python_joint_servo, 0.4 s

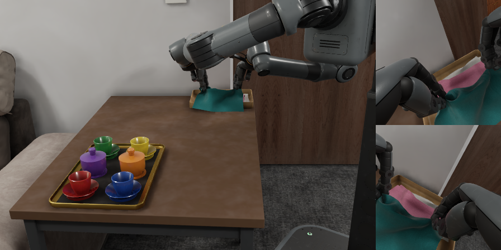R joints 8 15 -51 111 -30 -104 106, 474 -85 87, 27 8 -96, 56 -82 9, 0, tips 18 46 121, 24 55 124, 6 52 123, -14 43 57. L joints 55 38 -63 85 93 -46 -18, 585 -17 88, -19 -20 -96, -45 89 -10, 0, tips 16 -38 124, 24 -51 125, 6 -54 122, -14 -43 56. Torso joints 659. Base. Camera -338 1290 584, 57 -73 -38, -80 -60 -4
right.servo_j([0.143, 0.260, -0.897, 1.944, -0.526, -1.811, 1.852])
right.gripper.move(0.000)
right.move_thumb(0.018, 0.046, 0.121)
right.move_index(0.024, 0.055, 0.124)
right.move_middle(0.006, 0.052, 0.123)
right.move_ring(-0.014, 0.043, 0.057)
left.servo_j([0.960, 0.671, -1.092, 1.480, 1.623, -0.804, -0.306])
left.gripper.move(0.000)
left.move_thumb(0.016, -0.038, 0.124)
left.move_index(0.024, -0.051, 0.125)
left.move_middle(0.006, -0.054, 0.122)
left.move_ring(-0.014, -0.043, 0.056)
torso.move(0.659)
base.move(0.000, 0.000, 0.000)

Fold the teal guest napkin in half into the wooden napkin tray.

right.servo_j([0.118, 0.322, -0.809, 1.944, -0.464, -1.718, 1.824])
right.move_thumb(0.019, 0.059, 0.114)
right.move_index(0.023, 0.044, 0.120)
right.move_middle(0.006, 0.044, 0.119)
right.move_ring(-0.013, 0.043, 0.057)
left.servo_j([1.016, 0.511, -1.107, 1.281, 1.614, -0.817, -0.339])
left.move_thumb(0.020, -0.062, 0.113)
left.move_index(0.023, -0.035, 0.118)
left.move_middle(0.006, -0.048, 0.119)
left.move_ring(-0.013, -0.042, 0.056)
